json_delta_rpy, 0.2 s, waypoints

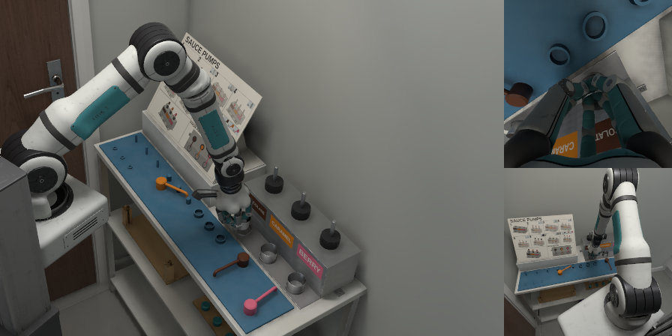R 530 -229 51, 17 -6 -98, 92 -34 18, 1, tips 0 -5 145, 9 -4 145, 5 9 148, -5 9 148, -8 -4 144. Base. Camera -564 -906 1330, 66 39 -64, 57 -82 9

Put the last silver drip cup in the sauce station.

{"arm": {"position": {"x": 5.3, "y": -5.8, "z": -1.9}, "rotation": {"roll": -0.1, "pitch": -0.4, "yaw": 0.0}, "grip": 0.06, "thumb": {"thumb_x": 0.0, "thumb_y": 12.3, "thumb_z": -8.0}, "index": {"index_x": -15.1, "index_y": 10.3, "index_z": -11.0}, "middle": {"middle_x": -13.0, "middle_y": -21.0, "middle_z": -17.0}, "ring": {"ring_x": 15.1, "ring_y": -22.3, "ring_z": -19.6}, "little": {"little_x": 12.0, "little_y": 12.0, "little_z": -10.0}}, "base": {"forward": -0.1, "left": 0.2, "turn_left": 0.0}}
